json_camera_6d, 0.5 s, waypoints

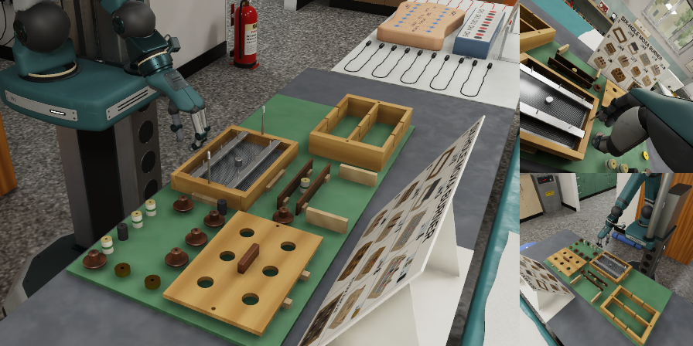R -139 -65 1109, -3 84 54, 75 37 -55, 27, tips 15 26 124, 24 68 125, 6 68 125. Base. Camera 664, 3 -85 -53
{"arm": {"position": [-0.139, -0.065, 1.109], "rotation": [0.659, -0.388, 0.644, 0.752, 0.371, -0.545], "gripper": 0.027, "thumb": [0.015, 0.026, 0.124], "index": [0.024, 0.068, 0.125], "middle": [0.006, 0.068, 0.125]}, "base": [0.000, 0.000, 0.000]}

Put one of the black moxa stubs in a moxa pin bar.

{"arm": {"position": [-0.220, 0.013, 1.009], "rotation": [0.851, -0.255, 0.458, 0.524, 0.463, -0.715], "gripper": 0.027, "thumb": [0.015, 0.026, 0.124], "index": [0.024, 0.067, 0.125], "middle": [0.006, 0.068, 0.125]}, "base": [0.000, 0.000, 0.000]}
